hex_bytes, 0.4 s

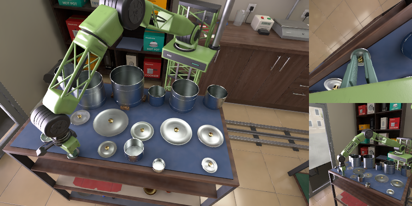R -319 698 332, 0 100 0, -87 0 49, 17. Base. Camera 1610, 4 72 69, 100 -6 0

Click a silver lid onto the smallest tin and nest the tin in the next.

8027F8678800800800BA2800800800
